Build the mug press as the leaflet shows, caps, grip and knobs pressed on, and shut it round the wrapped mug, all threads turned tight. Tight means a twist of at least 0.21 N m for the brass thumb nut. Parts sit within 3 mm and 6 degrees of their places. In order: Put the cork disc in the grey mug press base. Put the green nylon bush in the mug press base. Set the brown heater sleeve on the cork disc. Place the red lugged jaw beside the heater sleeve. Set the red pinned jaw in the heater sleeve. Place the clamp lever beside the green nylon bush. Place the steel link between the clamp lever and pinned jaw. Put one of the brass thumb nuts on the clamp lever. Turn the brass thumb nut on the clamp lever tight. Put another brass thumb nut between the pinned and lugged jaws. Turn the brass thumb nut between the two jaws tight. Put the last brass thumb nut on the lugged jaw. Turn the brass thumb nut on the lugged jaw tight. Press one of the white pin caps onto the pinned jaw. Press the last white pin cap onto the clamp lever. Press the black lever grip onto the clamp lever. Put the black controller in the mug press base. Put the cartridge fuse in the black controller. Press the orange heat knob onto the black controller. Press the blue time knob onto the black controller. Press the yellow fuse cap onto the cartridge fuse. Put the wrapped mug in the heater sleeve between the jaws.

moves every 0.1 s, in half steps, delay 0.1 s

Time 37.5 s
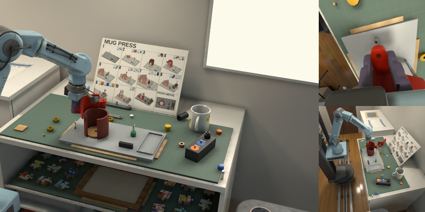C527 R427695612490599503531501595026e386608556

R501510497
R500510500
R500510500
R500510500
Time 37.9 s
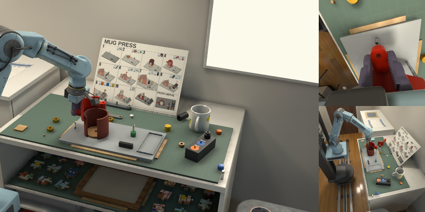C527 R427698612490599502530501595026e387609557

R499510498
R501510497
R501510497
R501510497499500498500
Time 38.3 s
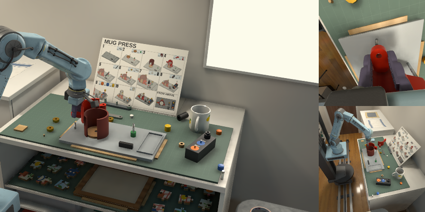C527 R427700612490599502530501595026e388609558

R501510497
R499510498500500500500
R499510498
R501510497500498500500
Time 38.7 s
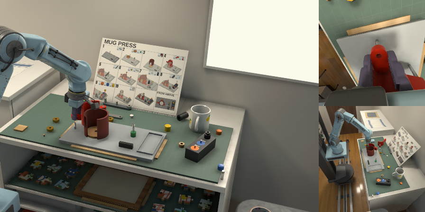C527 R428702612491600502529501596026e388610558

R501510497
R501510497
R502508499
R500504500
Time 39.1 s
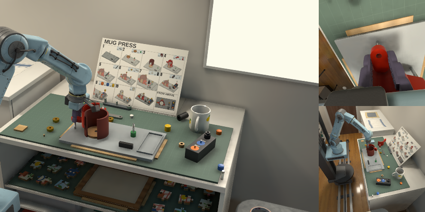C527 R428705611490600502528501596025e390611559

R500502500
hold
hold
R500498500499500494500
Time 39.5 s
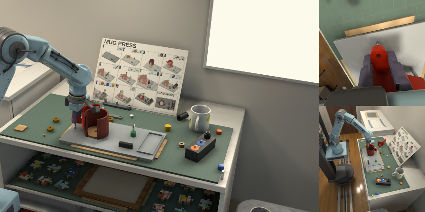C527 R428706611490600502528501596025e390611559

R502498499498500488500
R500498500495500482500
R502498499493500479500
R501498497493500476500
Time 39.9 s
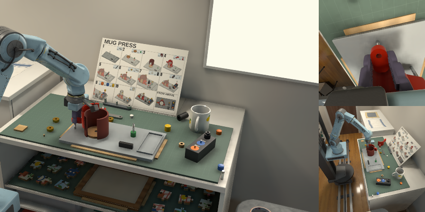C527 R428706611498600500529501596026e387610560

R501498497493498476500
R499498498494498481500
R500498500494500485500
R498498501497500495500
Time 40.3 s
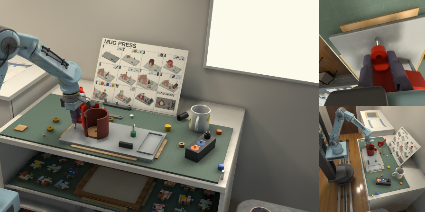C527 R428706611513599496528500596026e382609561

R497498499501500502500
R499500498
hold
hold
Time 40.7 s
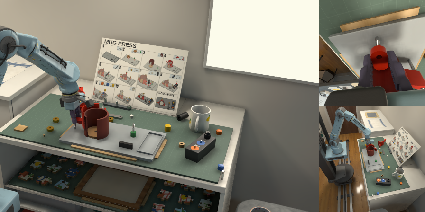C527 R428706611515599495528500596026e381609561

hold
R498504501
R498508501
R500510500
R500510500
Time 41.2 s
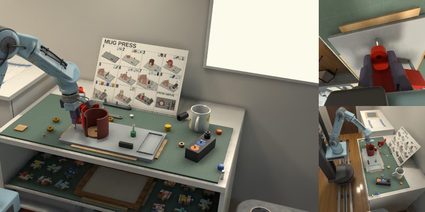C527 R428707611515599495528501596025e382609562

R500510500
R500512500
R500510500
R500510500
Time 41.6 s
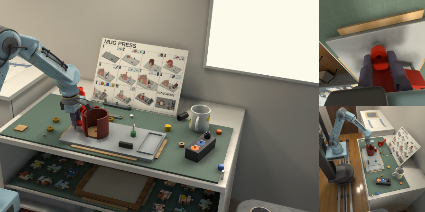C527 R428710611514599495528501596025e383610563

R499510498
R499510498
R500510500
R500510500
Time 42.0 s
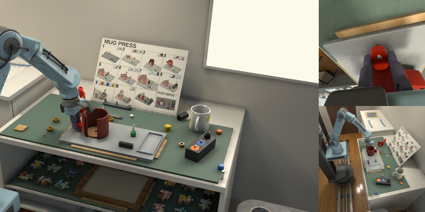C527 R428712611515599495528500596025e383610564

R500510500
R499510498
R499510498
R499510498
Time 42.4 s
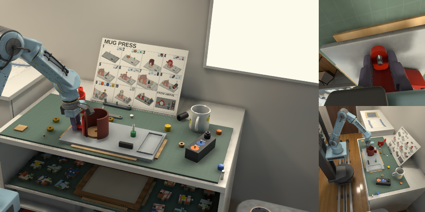C527 R428714611515599495528500596025e384611565

hold
R500498500
hold
hold
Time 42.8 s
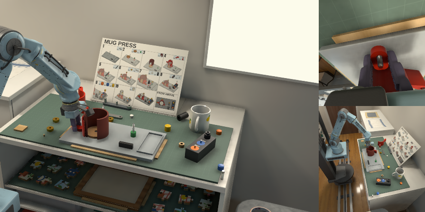C527 R428715611514599496528500596025e385611566

hold
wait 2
R500500500500500500510
R499500498500500500505
hold
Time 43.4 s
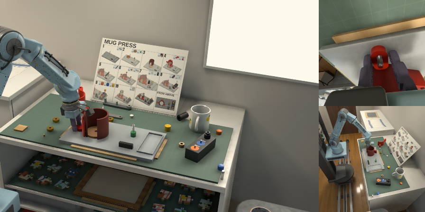C527 R428715611514599495528501596033e385612566

R500500500
R500500500
R499500498
R498492497
R499478498
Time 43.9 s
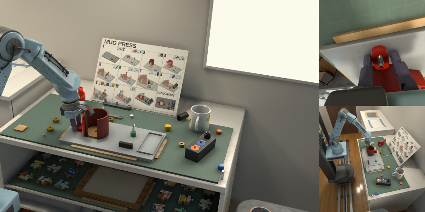C527 R428715611514599495528501596031e384611566

R499462503500502500500
R500450512500506500500
R496448534501514502500
R489464570500530504500
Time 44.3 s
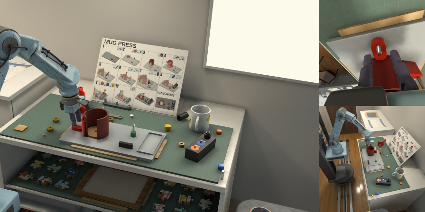C527 R428706613514599495531500595031e381609563

R486478602501544506500
R483482617503550505500
R482480615505550504500
R482482615505550504500
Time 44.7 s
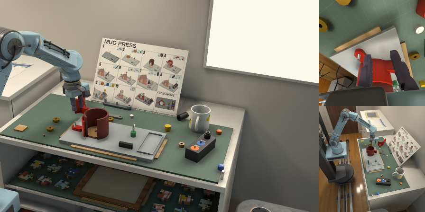C527 R425701631509599493556500583031e382615573

R482482618505550504500
R482482615506548503500
R485482612506546503500
R487484599506542503500
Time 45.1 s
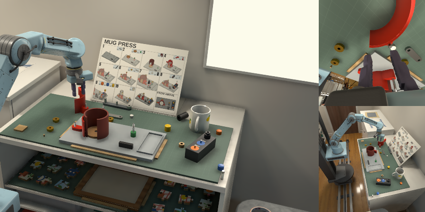C527 R421696656504600495583500556031e383627589

R488486585505536502500
R489492578504532500500
R491504574504530500500
R493516557504524500500
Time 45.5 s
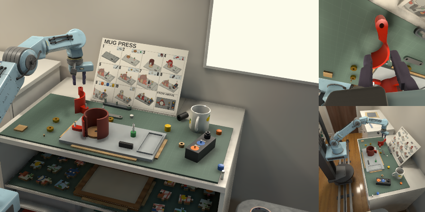C527 R418693676501600499595499530031e384643603

R498526529503514501500
R502524508
hold
R500502500
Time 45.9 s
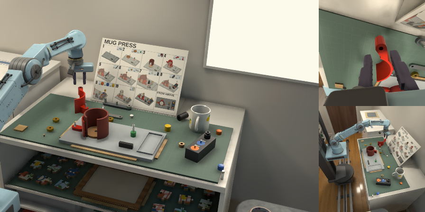C527 R417697684501600500598499518031e385653609

R500500500
hold
R503506501
R507520501
R509532500499502498500
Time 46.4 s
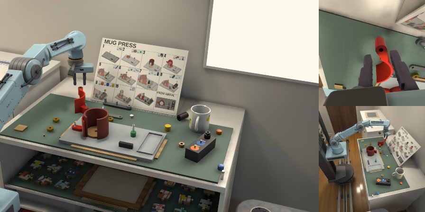C527 R418698684501600501598499518031e385654609

R506538499
R502534499
R503524501
R504512500
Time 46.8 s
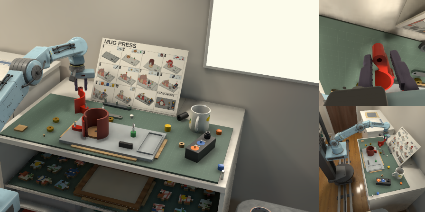C527 R419706684501600500598499518031e385654610

hold
hold
R500500500502500499469
hold
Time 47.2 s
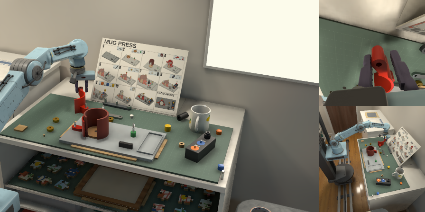C527 R419707684501600500598499518031e386654610

hold
hold
hold
hold
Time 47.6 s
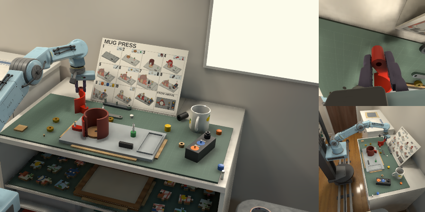C527 R419707684502600501598498518022e385654609

hold
hold
R500482500
R500458500
R503430496
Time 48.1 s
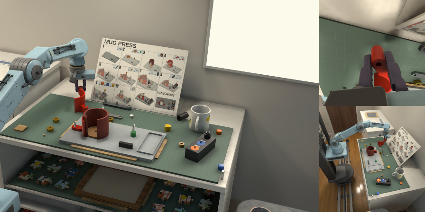C527 R419703684501600501598498518022e386653609

R506412490498498501500
R518414467
R534426442
R546440419500498500500
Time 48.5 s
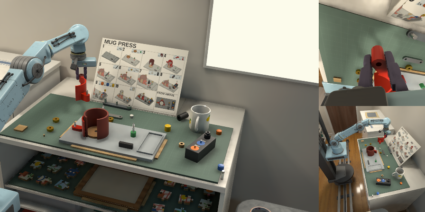C527 R423685677501600501598499518022e387647605

R555450407499496498500
R556454400499496498500
R556454400
R557454401498496501500
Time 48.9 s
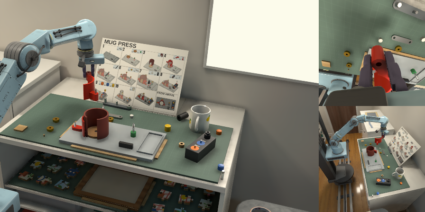C527 R434677659501600502598498521022e389632593

R556456404
R553466406
R548478413499498498500
R540498432499496498500
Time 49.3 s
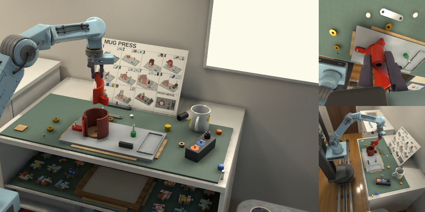C527 R446669636501600501597499523022e392620576

R531514448
R521530463
R516540471e499496494
R510554481
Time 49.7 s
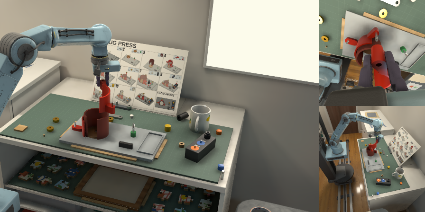C527 R451673628501600501597499524022e393618572

R505560488
R502556492
R501544497
R502524499
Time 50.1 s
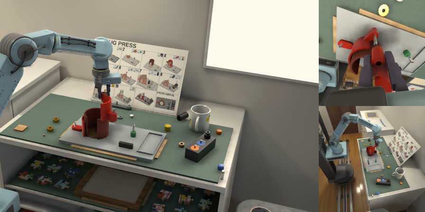C527 R452685626501600501597499525022e393619572

hold
hold
hold
hold
R498500497505498502500
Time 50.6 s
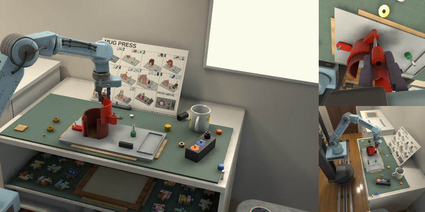C527 R453687626501600501597499524022e394619572

R497500495510498501500
R497502495510500501500
R496506497505500502500
R499510498
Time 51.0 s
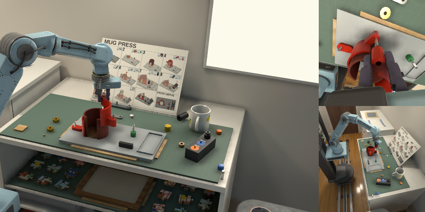C527 R452688625499600508597499525022e394617569

R500510500
R500510500
R500508500
hold
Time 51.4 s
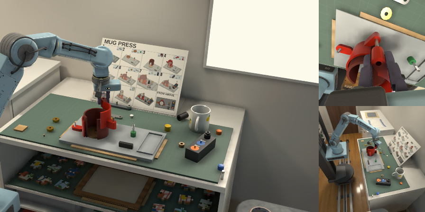C527 R452691625499600508597499525022e394618570

hold
hold
R501514497500504500500
R501530497500506500500
R501540497500506500500
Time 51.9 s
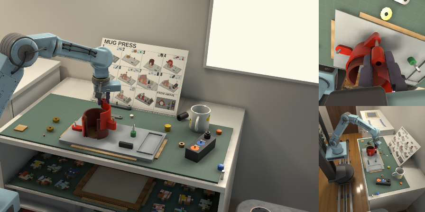C527 R452692625499600509597499525022e394618570

R501538497499508498500
R501532497499508498500
R501524497
R501518497499504498500
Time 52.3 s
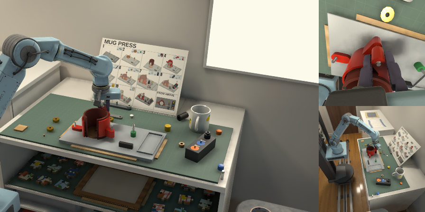C527 R452700625500600509598498520022e396619572

R503512496
R503504496498502501500
R503500496498502501500
hold
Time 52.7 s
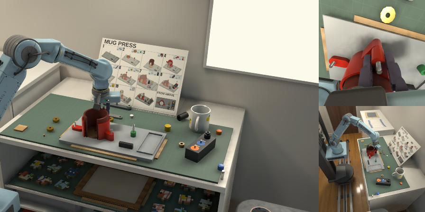C527 R452703625499600509598499518022e396620572

hold
R500498500
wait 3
R500500500500500500510
R500500500500500500505
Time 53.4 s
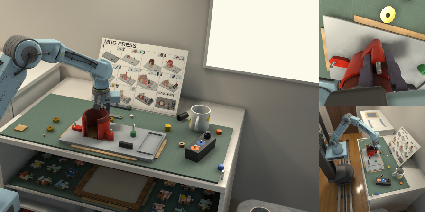C527 R452703625500600509598499518022e396620572

hold
hold
R499500498
R498500497
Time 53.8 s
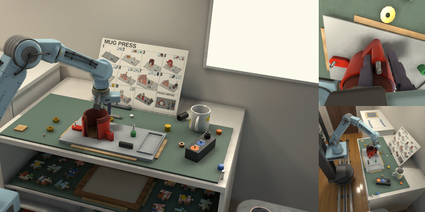C527 R452703625500600509598499518027e396620572

R498494497
R499478498
R500462500
R500448500
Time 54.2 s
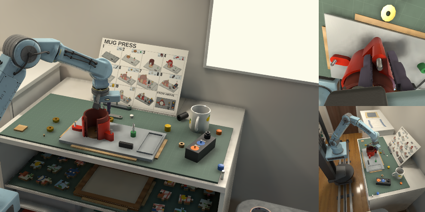C527 R452701625500600509598499518027e395619572

R500446500
R501450502
R501466502
R500482500
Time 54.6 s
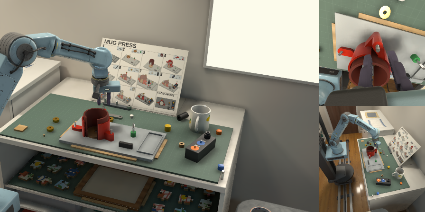C527 R452690625500600509598498517027e393617569

hold
hold
hold
B500498500
B500491500
